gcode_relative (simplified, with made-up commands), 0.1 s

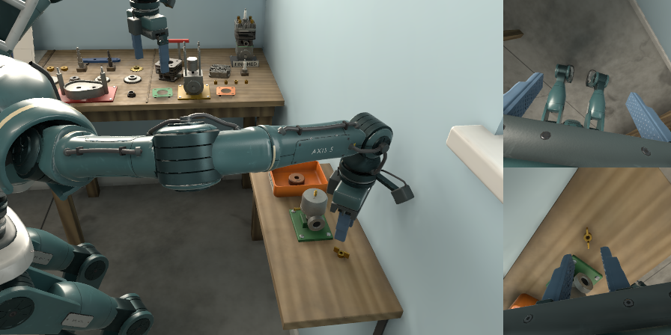R 427 -610 75, -1 1 -100, -96 -30 0, 36. L 416 22 220, 0 0 -100, 0 -100 0, 110. Base. Camera -111 -878 622, 58 57 -59, 72 -69 4

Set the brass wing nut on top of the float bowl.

T1 G91 G1 X-0.1 Y-1.2 Z-9.4
